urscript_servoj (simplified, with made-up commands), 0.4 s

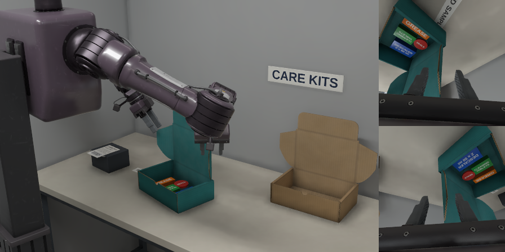R joints 44 56 -64 105 -48 -19 69, 505 -139 210, 35 41 -84, -75 66 1, 48. L joints 38 59 -55 102 -51 -12 60, 513 185 211, 33 -43 -84, 79 62 0, 48. Torso joints 911. Base. Camera -509 -1260 832, 60 73 -33, 77 -64 -3
right: servoj([0.7603, 0.9692, -1.1109, 1.8397, -0.8390, -0.3316, 1.2113])
right: rq_move(143)
left: servoj([0.6625, 1.0276, -0.9585, 1.7786, -0.8873, -0.2117, 1.0555])
left: rq_move(144)
set_torso([0.911])
set_base([0.000, 0.000, 0.0000])

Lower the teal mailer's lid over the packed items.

right: servoj([0.7590, 1.0186, -1.0941, 1.8538, -0.8309, -0.2508, 1.1493])
left: servoj([0.6939, 1.0739, -0.9786, 1.7763, -0.8811, -0.1149, 1.0089])
